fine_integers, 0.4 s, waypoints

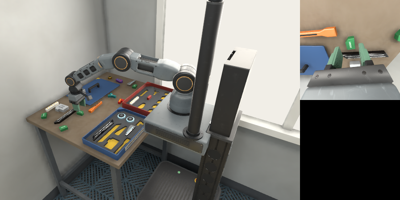R 646 174 880, -1 0 -100, -18 98 0, 46. Base. Camera -226 857 1606, 41 -73 -55, -87 -50 1
64648,17383,87966,2754,-31215,21,4601,0,0,0

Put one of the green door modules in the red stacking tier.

65118,17471,87565,2692,-31304,-17,4601,2,1,3
